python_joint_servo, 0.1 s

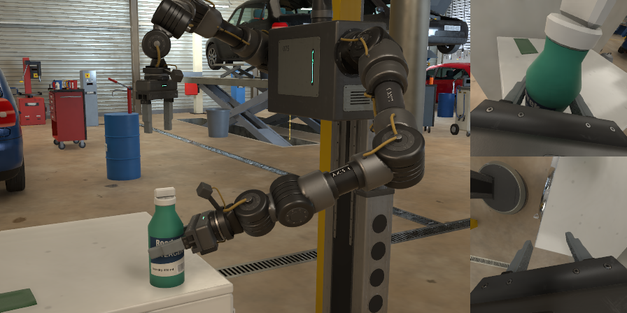R joints 112 -10 -115 64 -73 32 44, 575 20 285, 0 0 -100, 86 50 0, 66. L joints 34 48 -57 81 -4 0 57, 677 316 77, 82 -46 -34, -49 -87 0, 70. Torso joints 839. Camera 984 1262 434, -45 -88 -17, -89 45 0
right.servo_j([1.961, -0.179, -2.015, 1.124, -1.271, 0.563, 0.774])
right.gripper.move(0.066)
left.servo_j([0.598, 0.835, -0.987, 1.409, -0.071, 0.007, 0.987])
left.gripper.move(0.070)
torso.move(0.839)

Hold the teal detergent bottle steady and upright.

right.servo_j([1.961, -0.178, -2.014, 1.126, -1.271, 0.562, 0.776])
left.servo_j([0.598, 0.841, -0.984, 1.431, -0.075, -0.009, 0.992])
left.gripper.move(0.060)
